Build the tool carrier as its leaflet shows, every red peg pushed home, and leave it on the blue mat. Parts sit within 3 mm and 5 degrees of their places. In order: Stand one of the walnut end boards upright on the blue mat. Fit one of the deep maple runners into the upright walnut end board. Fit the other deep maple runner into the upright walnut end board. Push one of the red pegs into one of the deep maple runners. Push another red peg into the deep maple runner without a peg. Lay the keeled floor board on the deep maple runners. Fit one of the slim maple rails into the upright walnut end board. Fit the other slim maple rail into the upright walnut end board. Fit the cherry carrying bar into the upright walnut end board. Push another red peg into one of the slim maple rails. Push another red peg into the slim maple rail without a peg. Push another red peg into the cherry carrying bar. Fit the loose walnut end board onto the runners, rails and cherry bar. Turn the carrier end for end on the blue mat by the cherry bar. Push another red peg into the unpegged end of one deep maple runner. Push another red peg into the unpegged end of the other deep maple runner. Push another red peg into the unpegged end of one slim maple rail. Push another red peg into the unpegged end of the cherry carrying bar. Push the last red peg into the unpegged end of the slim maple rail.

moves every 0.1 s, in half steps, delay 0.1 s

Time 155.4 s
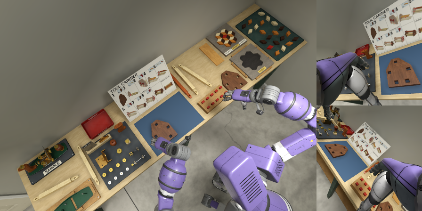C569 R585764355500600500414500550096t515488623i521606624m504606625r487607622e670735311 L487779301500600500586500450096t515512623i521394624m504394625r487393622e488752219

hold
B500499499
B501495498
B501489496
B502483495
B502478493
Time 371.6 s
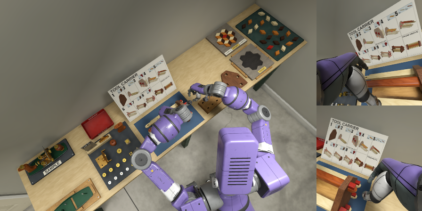C569 R530787376475595481440500580014t515526624i515568626m506543574r490540566e619776342 L492780344502600496591497458060t515504624i515402625m506456574r490460566e463736280

L486486486494468503500e525462503
L491492491496482503500e514478500
hold
hold
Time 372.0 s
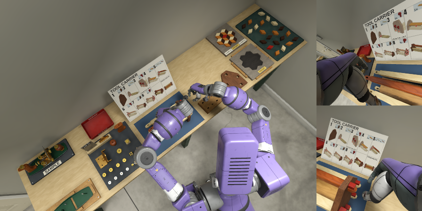C569 R530787376475595481440500580014t515526624i515568626m506543574r490540566e619776342 L489777341500600492598498482060t515504624i515402625m506456574r490460566e468728280

L500500500500500500500
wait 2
B501499500
B501497500
B502494500
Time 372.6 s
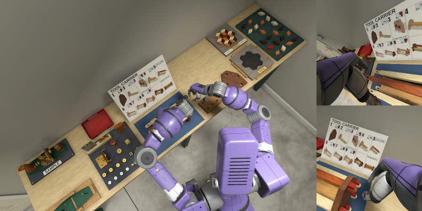C569 R530787377475595481440500580014t515526624i515568626m506543574r490540566e619776342 L489777341500600492598498483060t515504624i515402625m506456574r490460566e468728280

R502500502 L502500502 B502492500
B503490500
B503488500
B504485500
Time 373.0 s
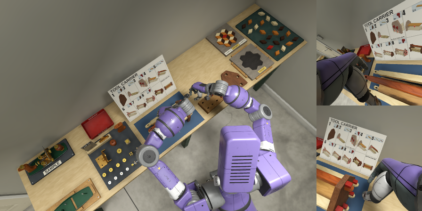C569 R532787378475595481440500580014t515526624i515568626m506543574r490540566e622776344 L491777342500600492598498483060t515504624i515402625m506456574r490460566e471728282

B504483500
B505481500
B505479500
B506477500
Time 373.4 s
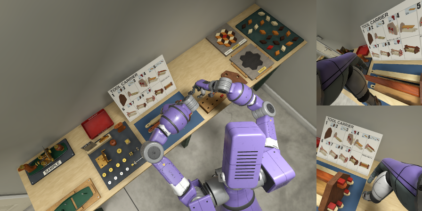C569 R538787383475595481440500580014t515526624i515568626m506543574r490540566e627776348 L497777347500600492598498483060t515504624i515402625m506456574r490460566e476728286

B507475500
B508473500
B508471500
B508469500
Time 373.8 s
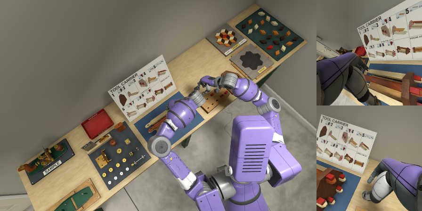C569 R546787389475595481440500580014t515526624i515568626m506543574r490540566e636776354 L505777353500600492598498483060t515504624i515402625m506456574r490460566e484728293

B508468500
B509466500
B509465500
B510464500
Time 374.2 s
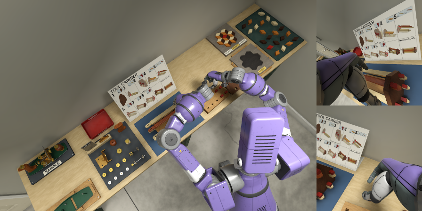C569 R556787396475595481440500580014t515526624i515568626m506543574r490540566e647776363 L514777360500600492598498483060t515504624i515402625m506456574r490460566e495728301

B510463500
B510461501
B510461501
B511460500
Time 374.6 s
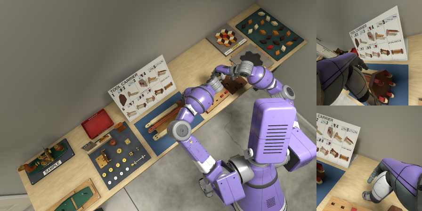C569 R568787406475595481440500580014t515526624i515568626m506543574r490540566e659776373 L527777370500600492598498483060t515504624i515402625m506456574r490460566e508728311

B511460500
B511459500
B511457500
B511457500
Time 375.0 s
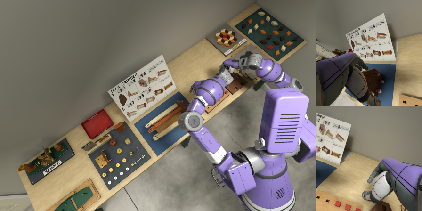C569 R583787418475595481440500580014t515526624i515568626m506543574r490540566e673776383 L542777382500600492598498483060t515504624i515402625m506456574r490460566e522728321

B511457500
B512457500
B512458500
B512458500
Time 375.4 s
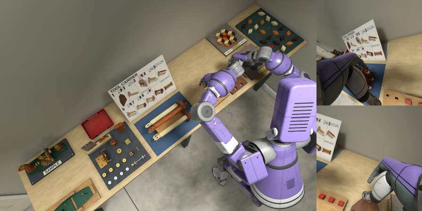C569 R598787429475595481440500580014t515526624i515568626m506543574r490540566e688776394 L557777393500600492598498483060t515504624i515402625m506456574r490460566e536728332

B511458500
B511458500
B511459500
B510460500
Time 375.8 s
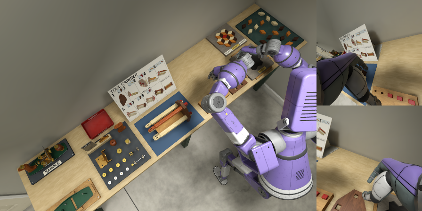C569 R612787440475595481440500580014t515526624i515568626m506543574r490540566e702776405 L571777404500600492598498483060t515504624i515402625m506456574r490460566e551728344

B510461500
B510462500
B510464500
B510464500
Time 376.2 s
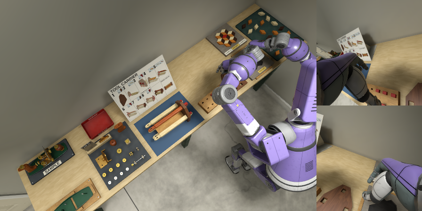C569 R624787449475595481440500580014t515526624i515568626m506543574r490540566e715776416 L583777413500600492598498483060t515504624i515402625m506456574r490460566e564728354

B509466500
B509467500
B508468501
B508470501
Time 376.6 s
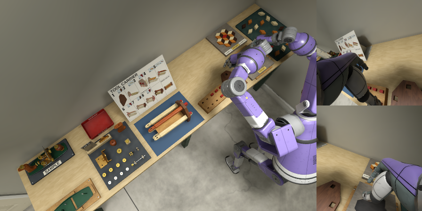C569 R638787460475595481440500580014t515526624i515568626m506543574r490540566e727776425 L596777424500600492598498483060t515504624i515402625m506456574r490460566e576728363

B507472500
B507473500
B507476500
B506478500
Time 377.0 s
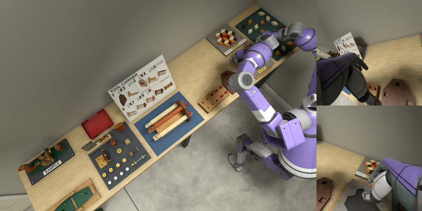C569 R647787467475595481440500580014t515526624i515568626m506543574r490540566e737776432 L606777431500600492599498483060t515504624i515402625m506456574r490460566e586728370

B505480500
B505481500
B505483500
B504486500
